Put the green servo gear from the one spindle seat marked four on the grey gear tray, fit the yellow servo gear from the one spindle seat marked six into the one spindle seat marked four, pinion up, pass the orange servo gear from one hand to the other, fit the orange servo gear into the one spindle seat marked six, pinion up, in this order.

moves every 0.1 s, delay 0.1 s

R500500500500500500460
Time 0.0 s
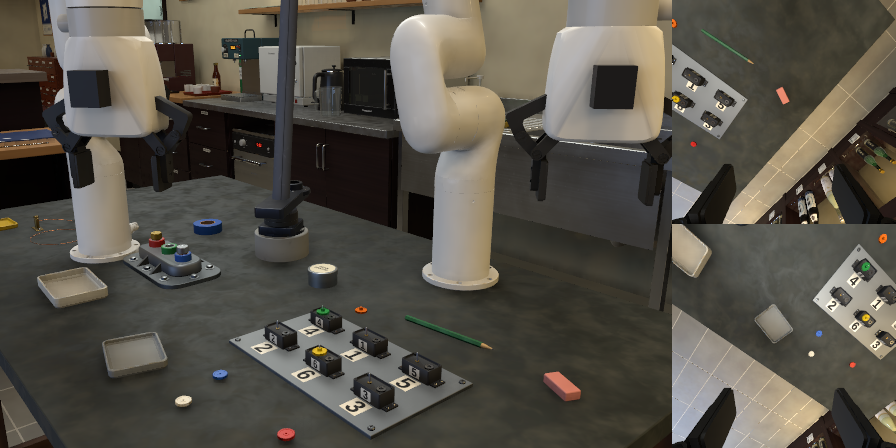C516 R440541426500600500598500478089e397459521 L562540402500600500598500478089e541458505

R502501501500501500460
R506504504500502500460
R514509508500504500460
R523515513500506500460
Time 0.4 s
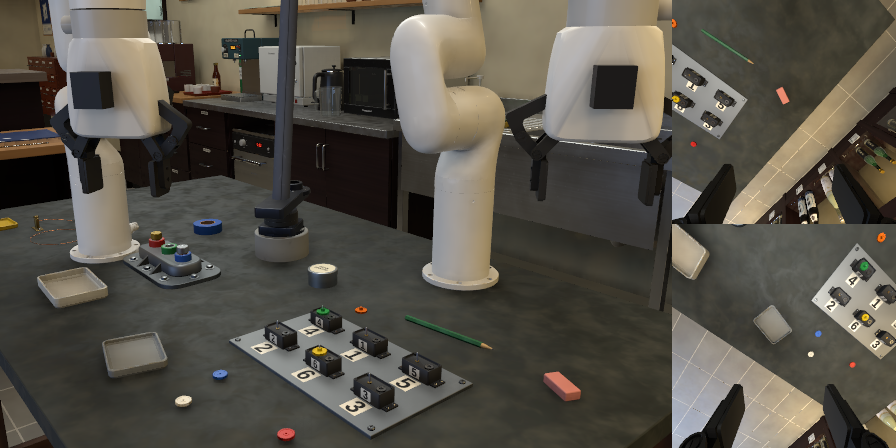C516 R441542426500600500597500477072e397459521 L562540402500600500598500478089e541458505

R532521518500508500460
R539526523500510500460
R544528525500512500500
R546530526500513500500
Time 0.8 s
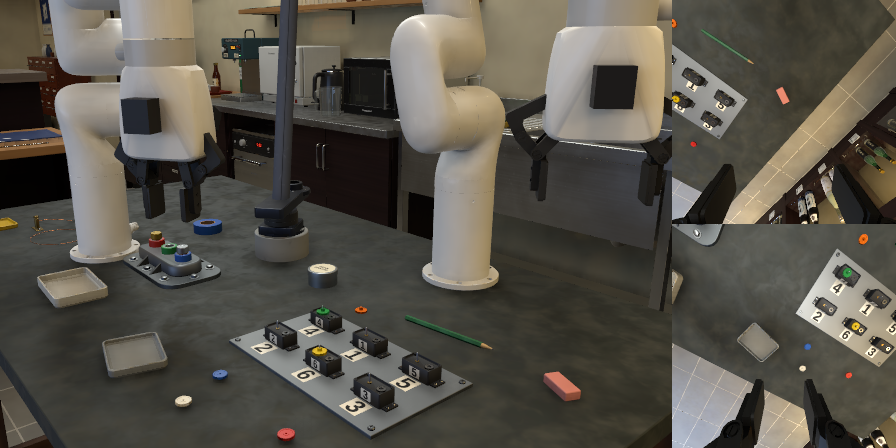C516 R454550433500600500594500466035e399460521 L562540402500600500598500478089e541458505

R546530526500513500500
R547530527500513500500
R547529527500513500500
R546530526499513500500
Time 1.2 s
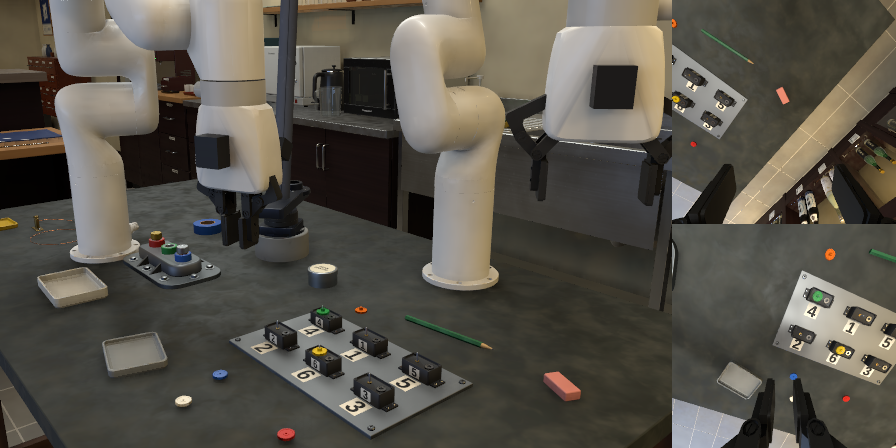C516 R472561443499600501586501450018e403462516 L562540402500600500598500478089e541458505

R543530524499512499500
R539529522499511499500
R530527517500509499500
R522525513500506500500
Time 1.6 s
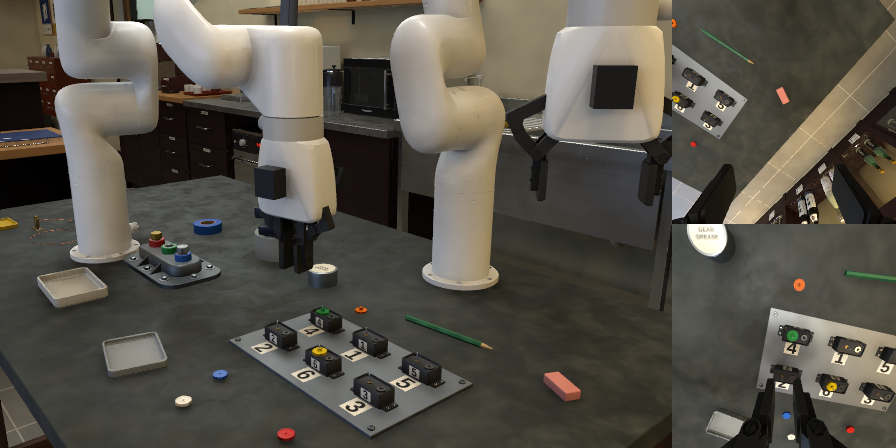C516 R488572452500600500577500437018e410466510 L562540402500600500598500478089e541458505

R512524507500503500500
R507525503
R503523502500501499500
R501518501
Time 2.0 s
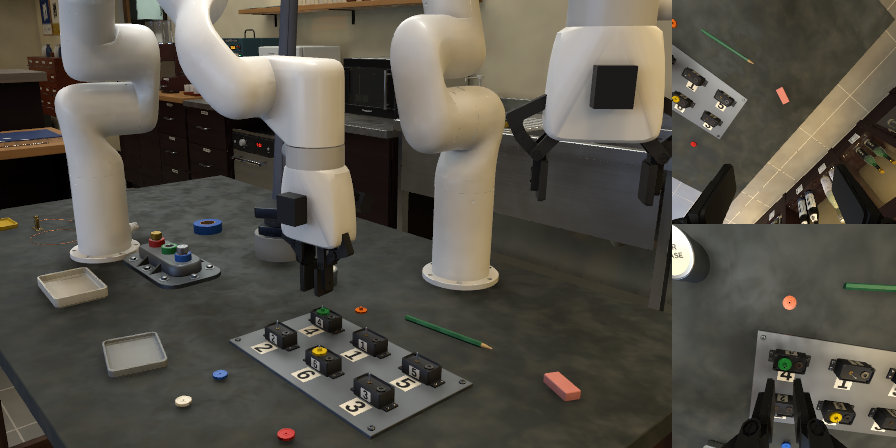C516 R493582454499600501575501434018e415470506 L562540402500600500598500478089e541458505

R500511500
hold
hold
hold
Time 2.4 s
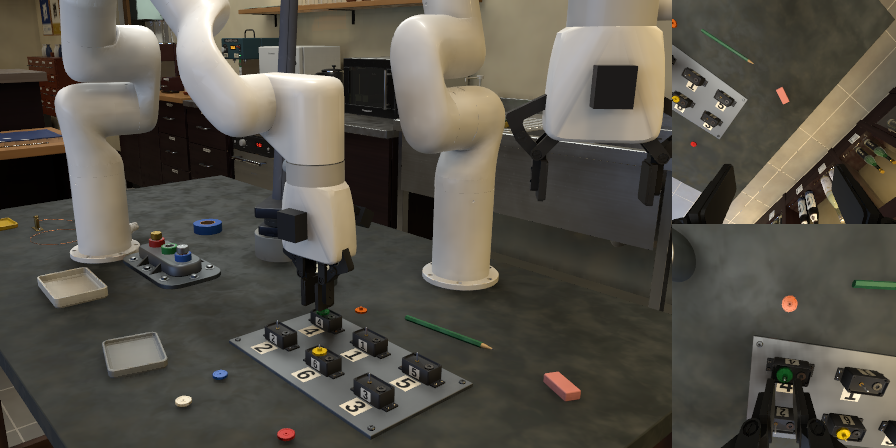C516 R493586455500600501574500433018e417471504 L562540402500600500598500478089e541458505

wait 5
R501503500500500500494
R501506500
R501508501
R500506500
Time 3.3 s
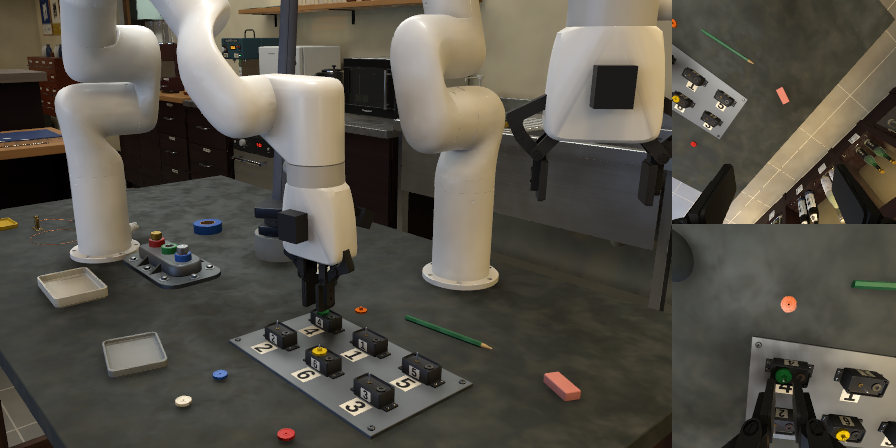C516 R493587455500600501574500433015e417472504 L562540402500600500598500478089e541458505

hold
hold
R500501500
hold
hold
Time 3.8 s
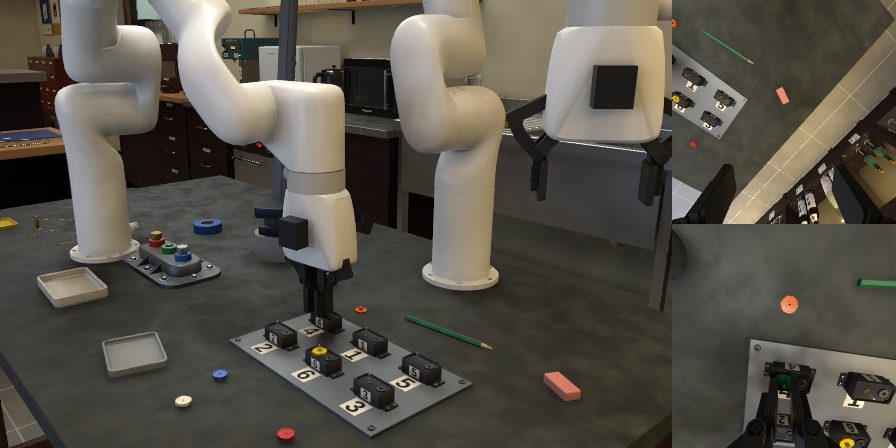C516 R493589455500600500574500433012e417472503 L562540402500600500598500478089e541458505

R500500500
R500499500500500500488
hold
hold
hold
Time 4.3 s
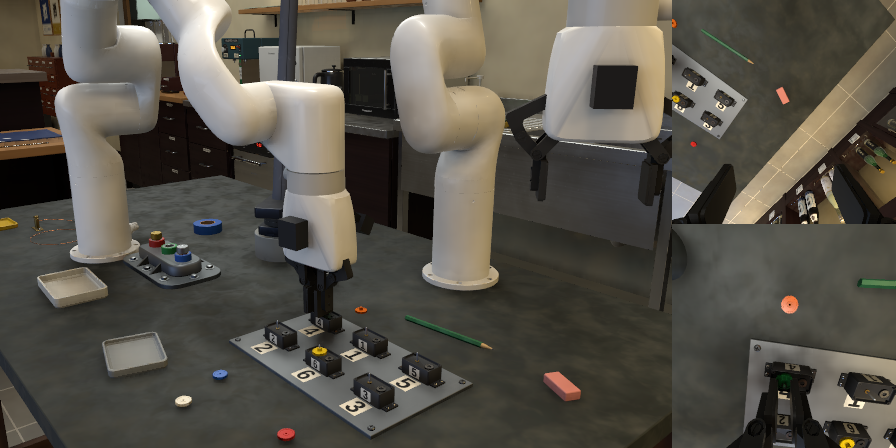C516 R493589455500600500574500433012e417472503 L562540402500600500598500478089e541458505

hold
hold
hold
hold
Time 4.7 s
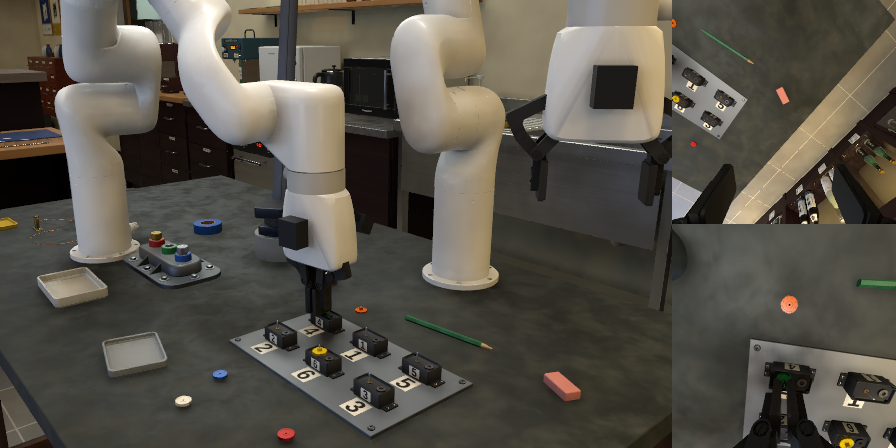C516 R493589455500600500574500433005e417472503 L562540402500600500598500478089e541458505

hold
hold
R500498500
R500496500
R500493500
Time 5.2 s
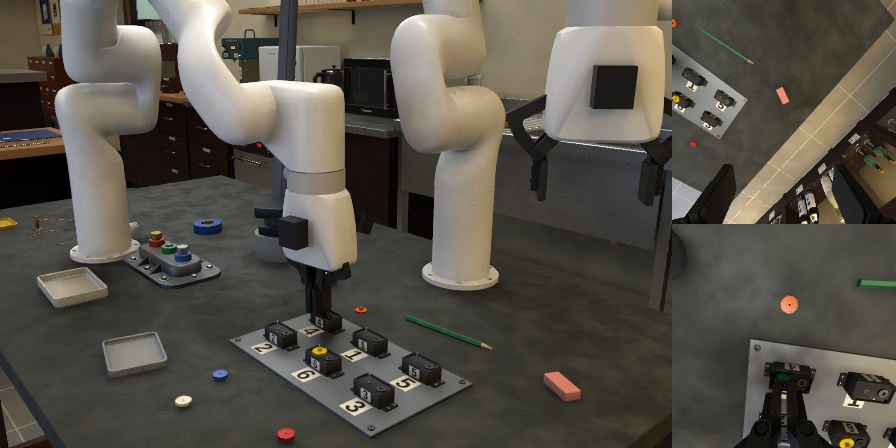C516 R493588455500600500574500433005e417472503 L562540402500600500598500478089e541458505

R500492500
R500491500
R499490500
R496489498
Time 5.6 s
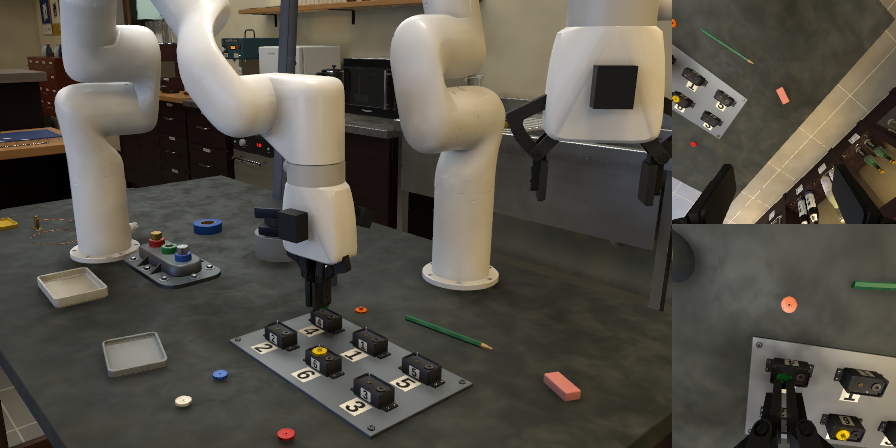C516 R493586455500600500574500433000e417471504 L562540402500600500598500478089e541458505

R489490496500502500500
R477494491500504500500
R478498492
hold
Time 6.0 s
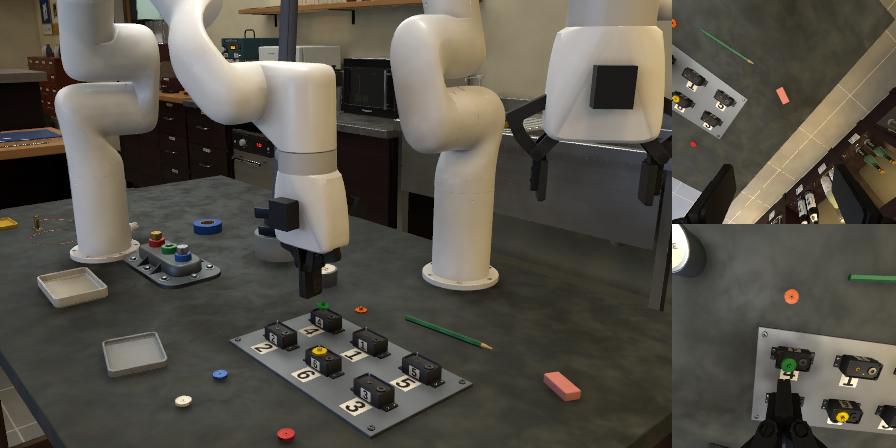C516 R489582453500600500573500432000e414469507 L562540402500600500598500478089e541458505

R499500500500500500500
R501499501
hold
hold
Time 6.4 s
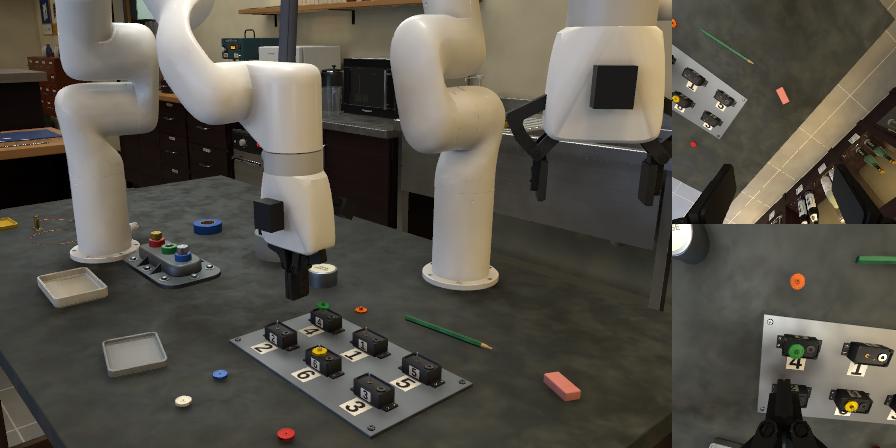C516 R486582452500600500572500430000e412468507 L562540402500600500598500478089e541458505

hold
R502500500501500501526
R505500501502500503500
R511501502505500507500
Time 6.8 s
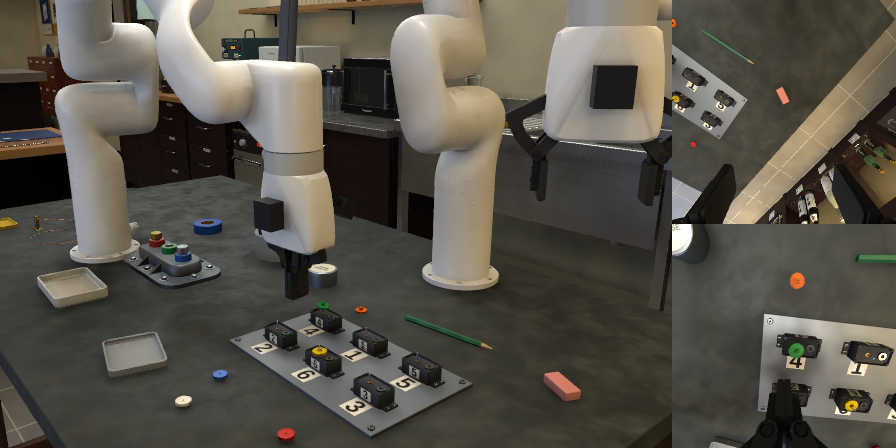C516 R486582452500600501572501430000e413468507 L562540402500600500598500478089e541458505

R515501503507500510500
R518501503508500512500
R517501503507500512500
R512506504505500509500
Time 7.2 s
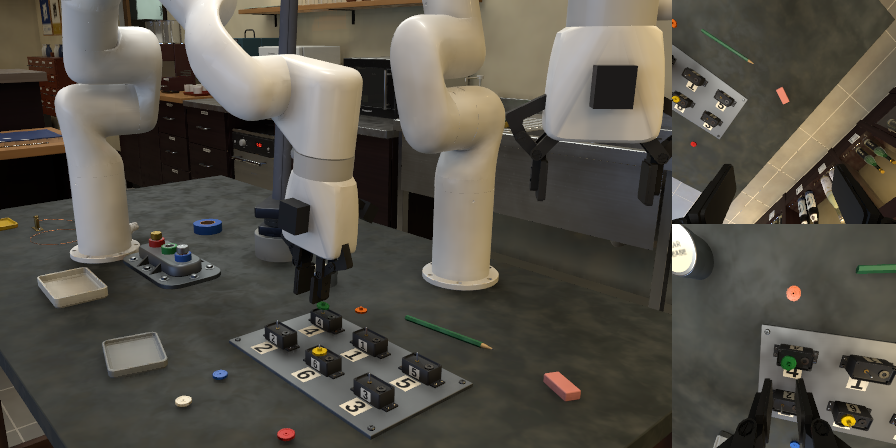C516 R492582453487599509571516431026e419474502 L562540402500600500598500478089e541458505

R505509503
R500508501501501502500
R500503500 L500500500
R501499500500500500500
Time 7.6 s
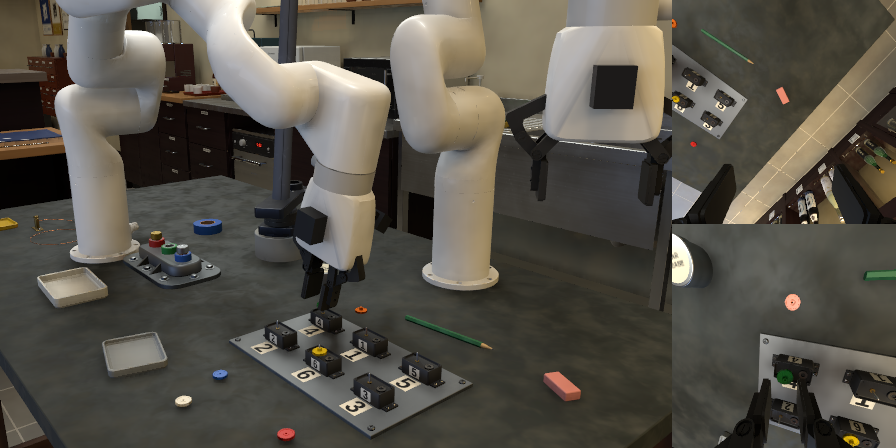C516 R494585454481597513569523431026e424479498 L562540402500600500598500478089e541458505

hold
hold
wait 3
R499504500
R499507501
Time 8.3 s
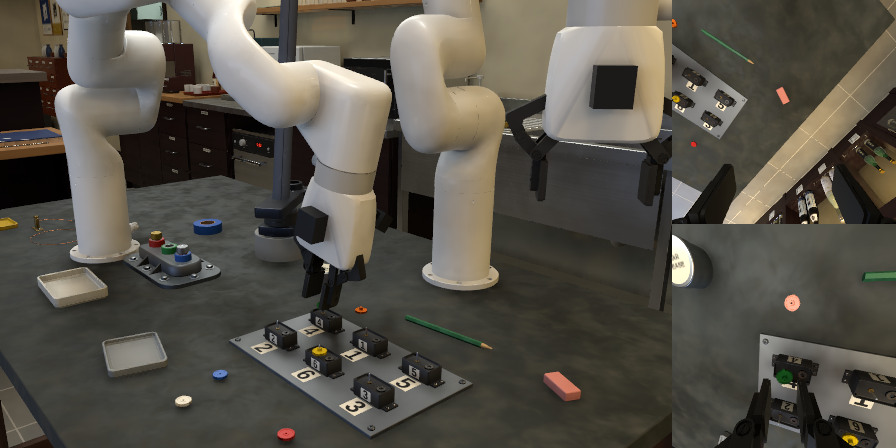C516 R494585454481597513569523431026e424479498 L562540402500600500598500478089e541458505

R498509501
R498506501
R499503500
hold
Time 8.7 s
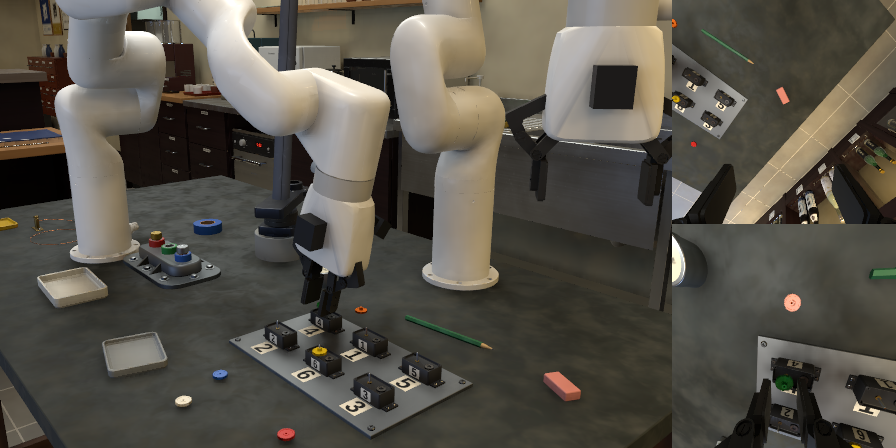C516 R494587454481597513569523431026e424480498 L562540402500600500598500478089e541458505

hold
R500500500500500500474
hold
hold
hold
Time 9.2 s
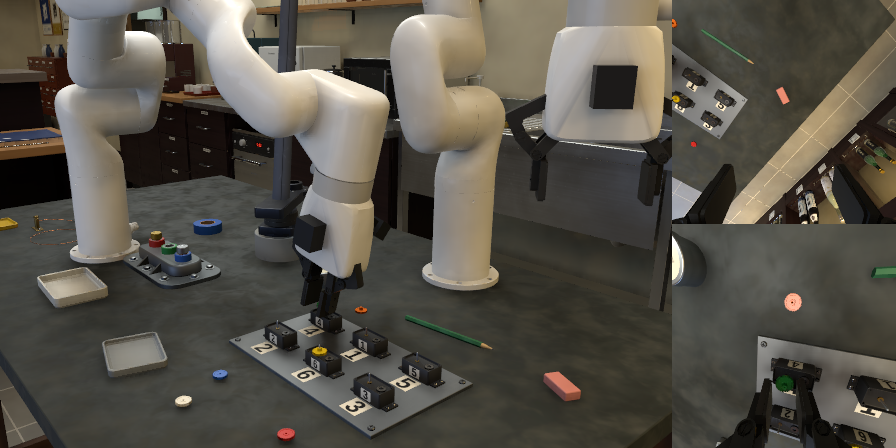C516 R493587454481597513569523431021e424480498 L562540402500600500598500478089e541458505

hold
hold
hold
hold
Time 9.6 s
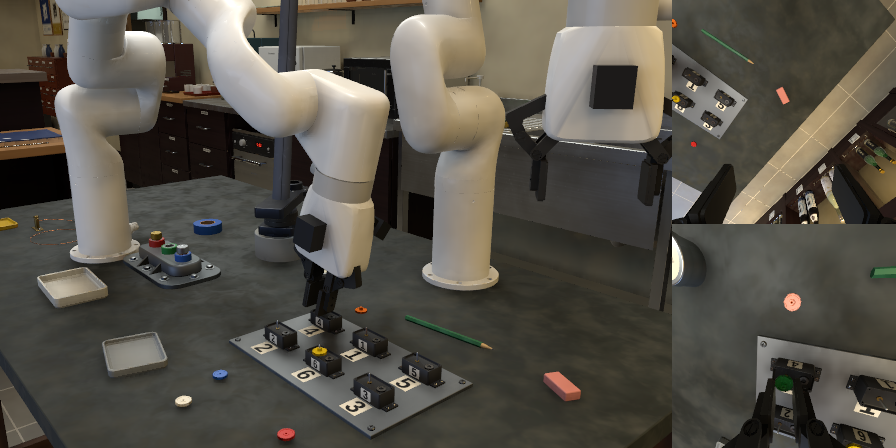C516 R494587454481597513569522431017e424480498 L562540402500600500598500478089e541458505

R500498500
R500496500
R500493500
R500491500
R500490500
R500489500
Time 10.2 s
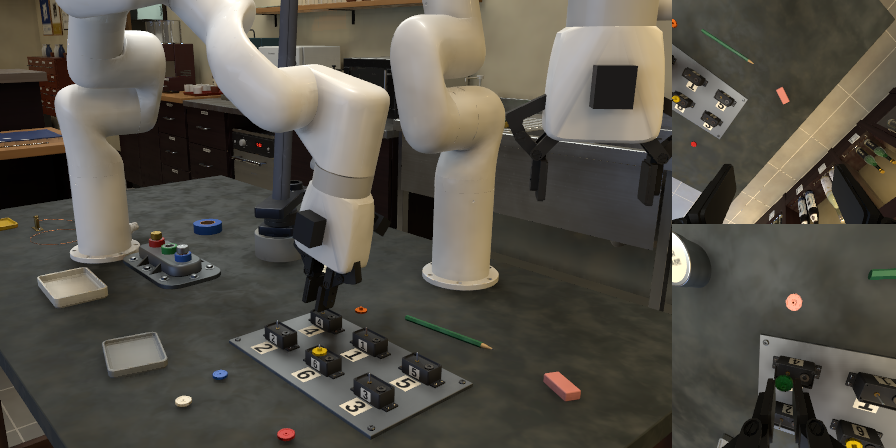C516 R493585454481597513569523432017e424479498 L562540402500600500598500478089e541458505

R496489498500501499500
R489491496499502499500
R473494490498504498500
R461498486497505497500
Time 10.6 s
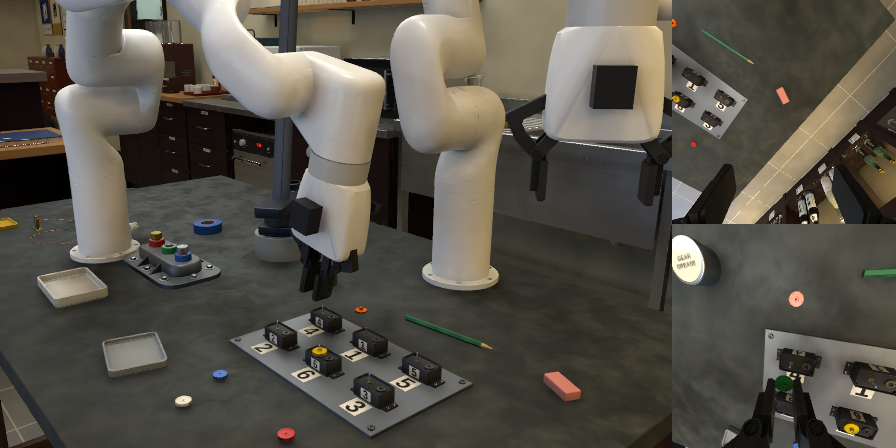C516 R492581453482598513569522431017e422477500 L562540402500600500598500478089e541458505

R448500481496506496500
R444502480496507496500
R441502480495507496500
R440503478495508496500
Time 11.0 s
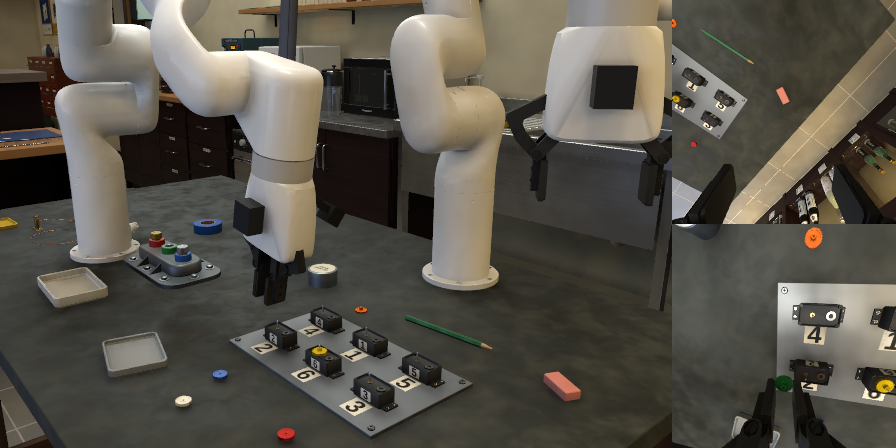C516 R475581448487599509564515425017e412470504 L562540402500600500598500478089e541458505

R440503479495508495500
R442503479495508495500
R443503480495507496500
R447505481496507496500
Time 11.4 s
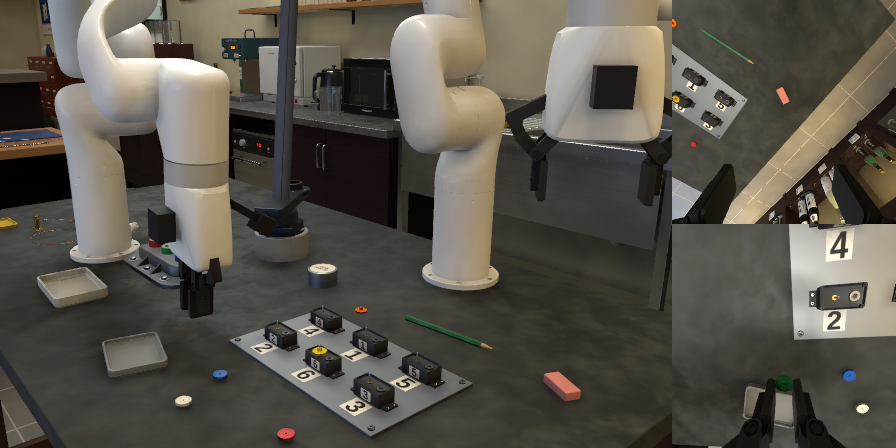C516 R452582440493600503557507418017e403464510 L562540402500600500598500478089e541458505

R459512486497505497500
R473519490498503498500
R488523496499501499500
R495519498499501500500
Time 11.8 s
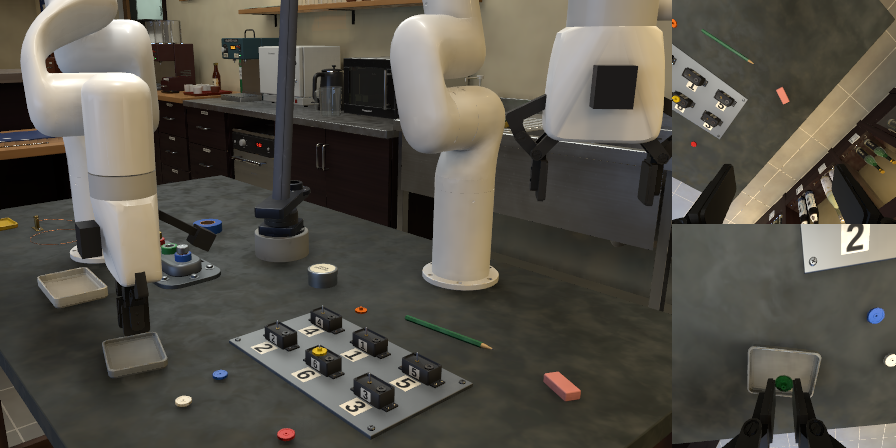C516 R435586434498600500551501414017e399463510 L562540402500600500598500478089e541458505

R499511499
hold
hold
hold
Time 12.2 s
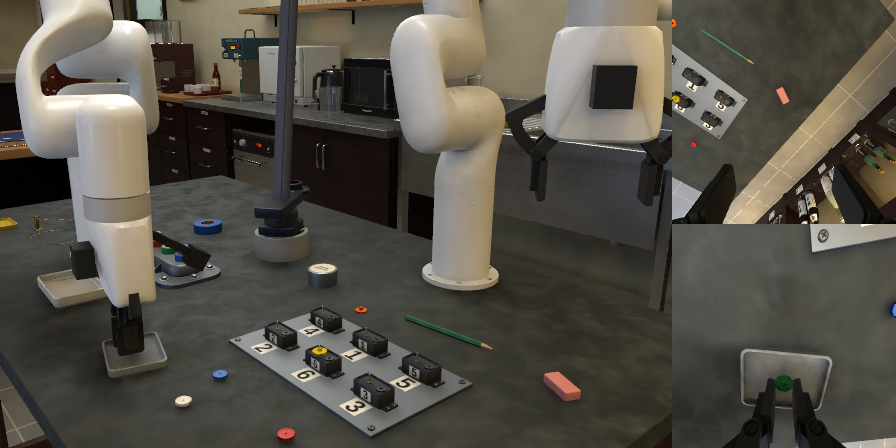C516 R434591434498600499550500413017e399465507 L562540402500600500598500478089e541458505

hold
R500502500
R500504500
R500506500
R500506500
R500505500
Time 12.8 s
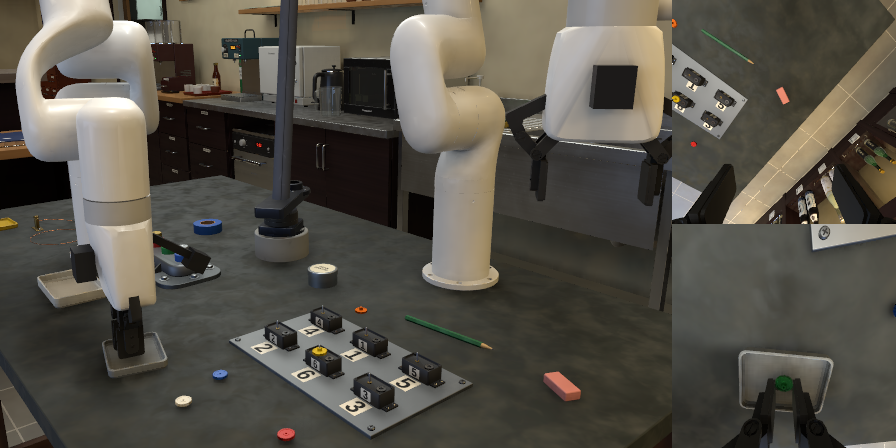C516 R434593434498600499550500413017e399465506 L562540402500600500598500478089e541458505

R500504500
hold
R500502500
hold
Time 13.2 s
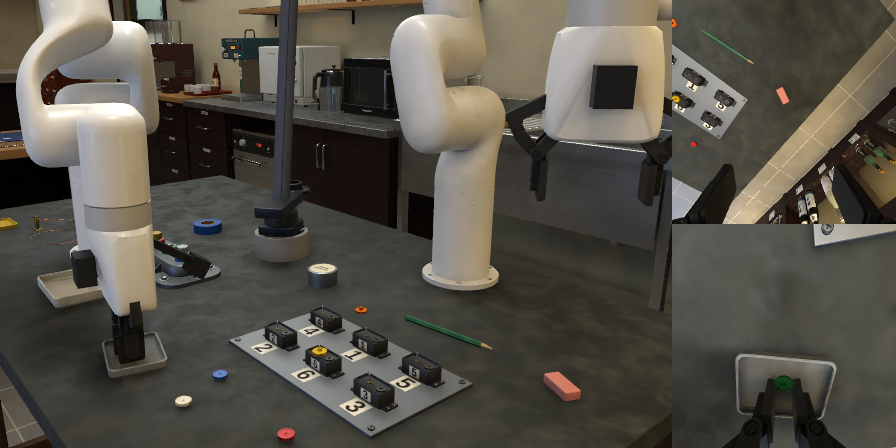C516 R434594434498600499550500414017e399466505 L562540402500600500598500478089e541458505

hold
hold
R500501501
hold
R500500501500500500510
R500500500500500500509
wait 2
R500500500
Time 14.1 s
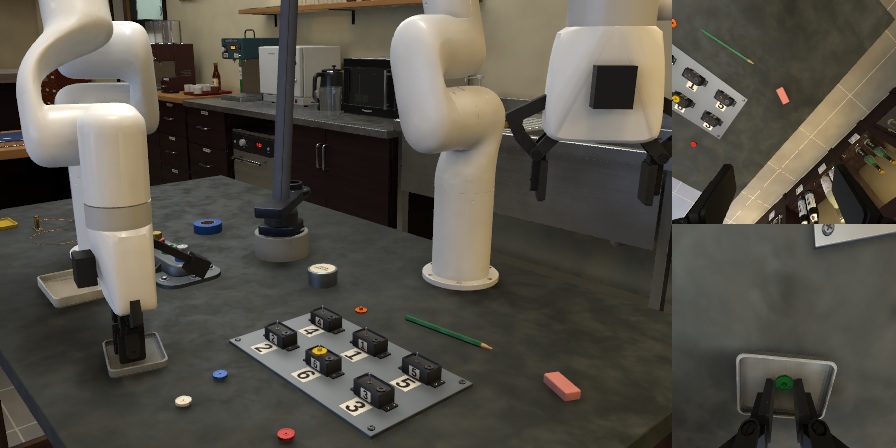C516 R434594434498600499550500414024e399466505 L562540402500600500598500478089e541458505

hold
hold
R500495500
R502488500500500500492
R508478498499502501500
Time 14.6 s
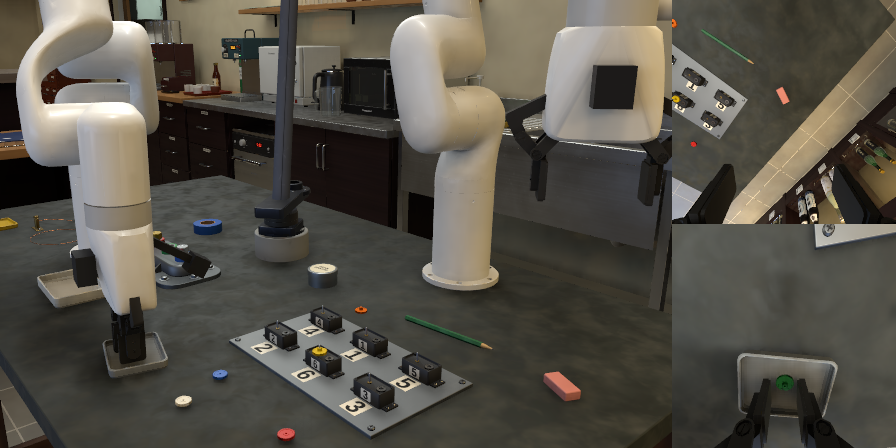C516 R434593434498600499550500413026e399466506 L562540402500600500598500478089e541458505

R518473498500505502500
R535476496499511504500
R550484494499515506500
R560494495499518507500
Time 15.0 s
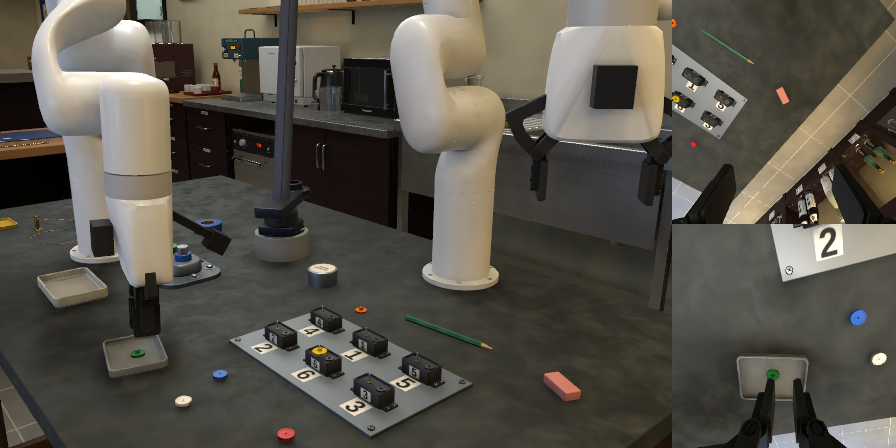C516 R443584432495600498542500409018e400464509 L562540402500600500598500478089e541458505

R562496494499519508500e534519481
R561497493498519508500
R562498494498518508500
R561498494498518507500
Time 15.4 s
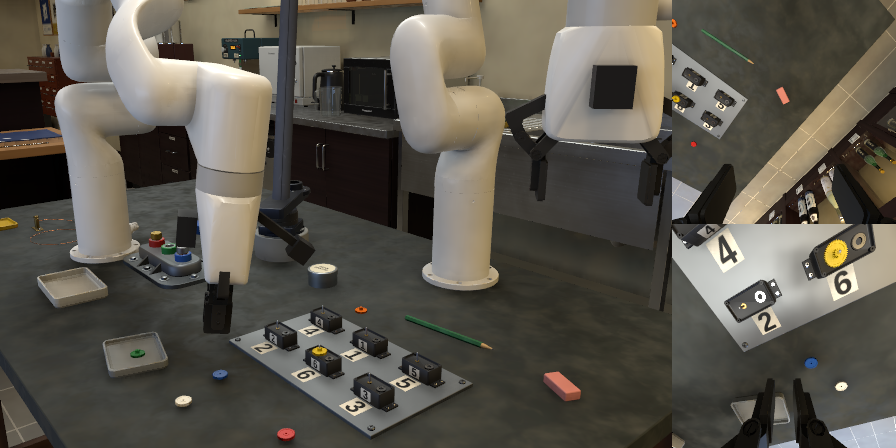C516 R466583430484599499518502402018e412471502 L562540402500600500598500478089e541458505

R559498494498518507500
R551500495498515506500
R541503496499512505500
R525507497499508503500
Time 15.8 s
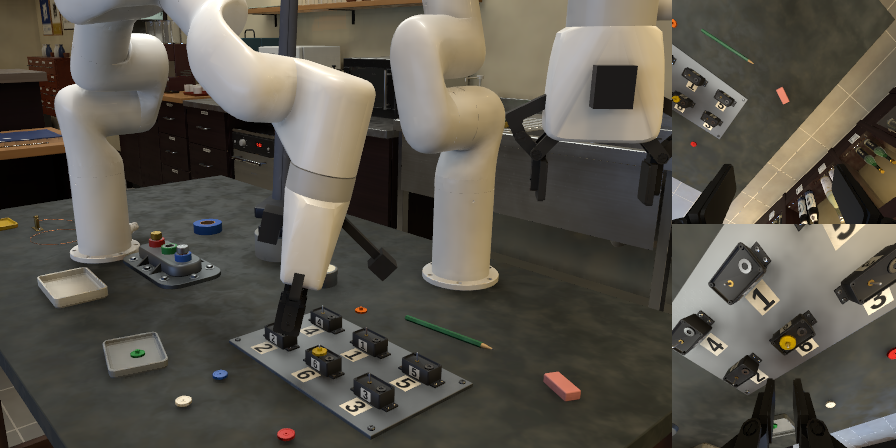C516 R487582428476597502496501400018e427484495 L562540402500600500598500478089e541458505

R513510498
hold
hold
R501499500
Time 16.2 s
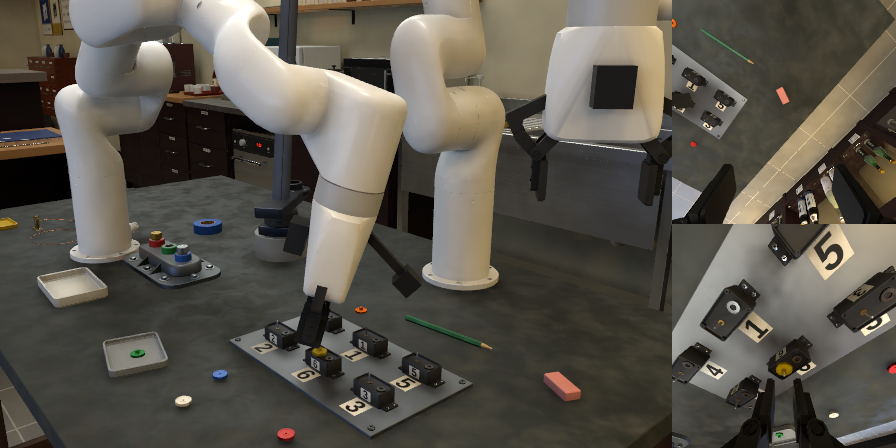C516 R492585427474596503491500400018e432491493 L562540402500600500598500478089e541458505

hold
hold
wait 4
R500504500500500500494
R500507500
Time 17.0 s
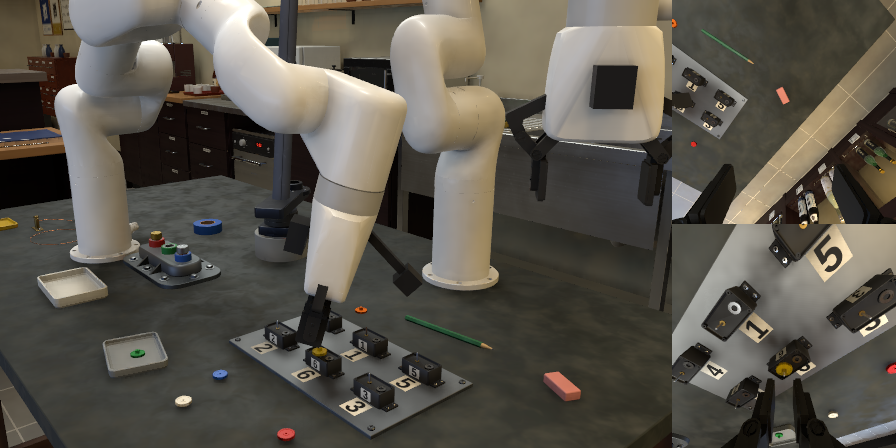C516 R492585427474597502491500400018e432491493 L562540402500600500598500478089e541458505

R500508500
R500506500
hold
R500502500
